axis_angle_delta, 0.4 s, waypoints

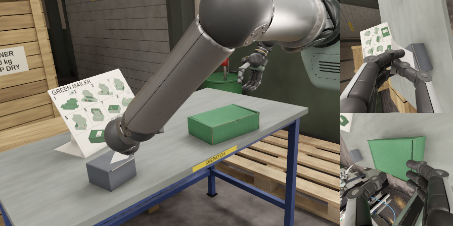R 566 -135 182, 6 64 -77, -7 -76 -64, 39, tips 0 -29 145, 23 28 147, 0 27 147, -23 28 146. L 407 537 187, 78 -45 -43, -38 21 -90, 0, tips 0 2 142, 23 6 140, 0 -10 147, -23 -3 144. Base. Camera -347 906 541, 78 -54 -33, -59 -80 -8

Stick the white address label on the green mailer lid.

right position: 0.0 0.0 0.0; gripper: 3.9; thumb: 0.0 -0.1 0.0; index: 0.0 0.0 0.0; middle: 0.0 -0.1 0.0; ring: 0.0 0.0 0.0
left position: -0.2 -0.1 1.3; rotation: -0.23 -0.60 -0.77 0.6; thumb: 0.0 -1.9 -1.2; index: 0.0 0.0 0.0; middle: 0.0 2.6 -1.3; ring: 0.0 0.7 -0.4
base: 0.0 0.0 0.0
